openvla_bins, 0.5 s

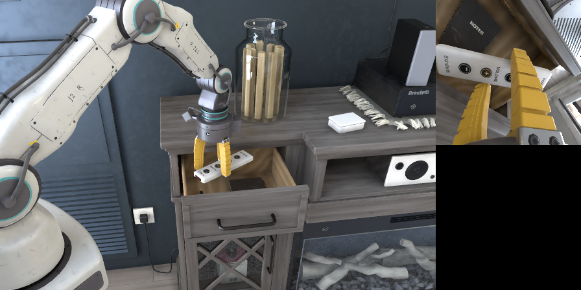R -7 56 943, 1 85 52, -37 48 -79, 63. Camera 694, -1 -85 -52

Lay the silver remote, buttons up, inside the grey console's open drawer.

128 162 156 127 78 97 135
